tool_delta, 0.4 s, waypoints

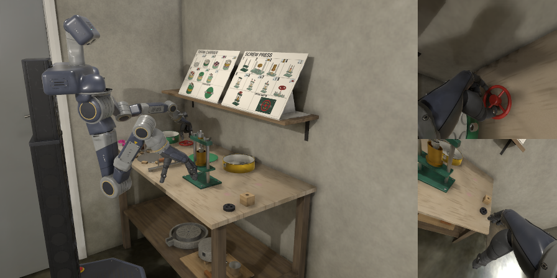R -120 492 1179, 0 100 0, 94 0 34, 96, tips 15 -12 123, 21 106 124, 4 106 125, -13 107 122, -28 104 102. L -151 599 2115, 0 100 -1, -67 -1 -74, 29, tips 15 -16 124, 15 -77 126, 6 -43 74, -10 -40 66, -22 -39 59. Base. Camera 656, 0 28 96, 100 1 0

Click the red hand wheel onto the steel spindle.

R500500500500500500500 L500499503501500500501t500500500i500500500m500500500r500500499l500500500 B500500500
